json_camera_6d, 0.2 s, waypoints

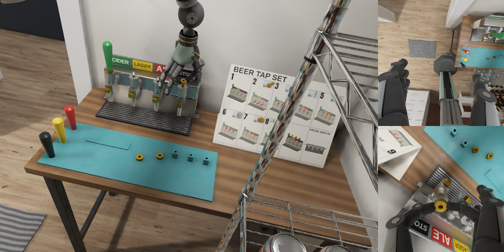R -21 -152 885, -12 75 65, -82 30 -49, 18, tips 0 -19 129, 23 78 145, 0 17 130, -23 78 145. L -584 -461 607, -12 74 66, 98 21 -5, 126, tips 0 76 145, 23 -74 147, 0 -74 147, -23 -74 147. Base. Camera 671, 12 -74 -66
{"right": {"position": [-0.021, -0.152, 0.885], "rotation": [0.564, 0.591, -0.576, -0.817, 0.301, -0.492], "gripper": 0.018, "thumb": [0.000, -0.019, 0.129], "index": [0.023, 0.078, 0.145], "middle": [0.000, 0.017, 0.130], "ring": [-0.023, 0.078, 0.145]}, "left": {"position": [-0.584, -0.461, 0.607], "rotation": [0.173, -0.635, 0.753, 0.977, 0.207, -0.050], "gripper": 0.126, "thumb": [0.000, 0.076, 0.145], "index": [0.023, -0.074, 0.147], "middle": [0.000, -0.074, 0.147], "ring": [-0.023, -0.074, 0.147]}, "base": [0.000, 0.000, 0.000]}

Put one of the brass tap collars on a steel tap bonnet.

{"right": {"position": [-0.023, -0.144, 0.892], "rotation": [0.565, 0.591, -0.576, -0.817, 0.301, -0.492], "gripper": 0.003, "thumb": [0.000, -0.015, 0.127], "index": [0.023, 0.078, 0.145], "middle": [0.000, 0.010, 0.127], "ring": [-0.023, 0.078, 0.145]}, "left": {"position": [-0.583, -0.461, 0.607], "rotation": [0.173, -0.634, 0.753, 0.977, 0.207, -0.050], "gripper": 0.126, "thumb": [0.000, 0.076, 0.145], "index": [0.023, -0.074, 0.147], "middle": [0.000, -0.074, 0.147], "ring": [-0.023, -0.074, 0.147]}, "base": [0.000, 0.000, 0.000]}
